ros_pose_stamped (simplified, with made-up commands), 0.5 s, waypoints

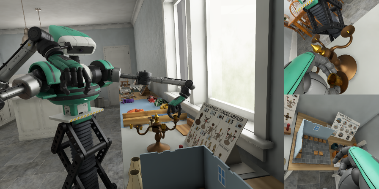R 436 -335 463, -1 0 -100, 98 18 -1, 40, tips 15 9 117, 15 85 118, 6 43 74, -10 40 66, -22 39 59. L 501 329 199, 0 0 -100, 79 62 0, 26, tips 15 -26 124, 24 -68 126, 6 -66 125, -10 -43 56, -22 -42 51. Base. Camera 957 -727 538, -54 83 -16, 84 54 -8
right_pose: {position: {x: 0.4357, y: -0.3350, z: 0.4632}, orientation: {x: -0.641, y: -0.768, z: 0.001, w: 0.003}}
right_gripper: {position: 0.0404}
right_thumb: {thumb_x: 0.0150, thumb_y: 0.0086, thumb_z: 0.1168}
right_index: {index_x: 0.0152, index_y: 0.0850, index_z: 0.1178}
right_middle: {middle_x: 0.0064, middle_y: 0.0431, middle_z: 0.0738}
right_ring: {ring_x: -0.0098, ring_y: 0.0399, ring_z: 0.0661}
right_little: {little_x: -0.0217, little_y: 0.0390, little_z: 0.0592}
left_pose: {position: {x: 0.5011, y: 0.3292, z: 0.1994}, orientation: {x: -0.438, y: -0.899, z: -0.002, w: 0.000}}
left_gripper: {position: 0.0260}
left_thumb: {thumb_x: 0.0153, thumb_y: -0.0261, thumb_z: 0.1243}
left_index: {index_x: 0.0239, index_y: -0.0677, index_z: 0.1256}
left_middle: {middle_x: 0.0058, middle_y: -0.0664, middle_z: 0.1253}
left_ring: {ring_x: -0.0102, ring_y: -0.0433, ring_z: 0.0559}
left_little: {little_x: -0.0219, little_y: -0.0416, little_z: 0.0509}
base: {forward: 0.0000, left: 0.0000, turn_left: 0.000}

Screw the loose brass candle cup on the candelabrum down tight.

right_pose: {position: {x: 0.4359, y: -0.3349, z: 0.4625}, orientation: {x: -0.639, y: -0.769, z: 0.000, w: 0.003}}
right_gripper: {position: 0.0406}
right_thumb: {thumb_x: 0.0149, thumb_y: 0.0085, thumb_z: 0.1168}
right_index: {index_x: 0.0152, index_y: 0.0845, index_z: 0.1178}
right_middle: {middle_x: 0.0064, middle_y: 0.0436, middle_z: 0.0734}
right_ring: {ring_x: -0.0098, ring_y: 0.0402, ring_z: 0.0659}
right_little: {little_x: -0.0214, little_y: 0.0390, little_z: 0.0589}
left_pose: {position: {x: 0.5003, y: 0.3302, z: 0.1983}, orientation: {x: -0.437, y: -0.899, z: -0.004, w: 0.001}}
left_gripper: {position: 0.0347}
left_thumb: {thumb_x: 0.0153, thumb_y: -0.0225, thumb_z: 0.1243}
left_index: {index_x: 0.0240, index_y: -0.0719, index_z: 0.1256}
left_middle: {middle_x: 0.0058, middle_y: -0.0717, middle_z: 0.1253}
left_ring: {ring_x: -0.0101, ring_y: -0.0404, ring_z: 0.0614}
left_little: {little_x: -0.0215, little_y: -0.0399, little_z: 0.0555}
base: {forward: -0.0001, left: 0.0001, turn_left: 0.001}
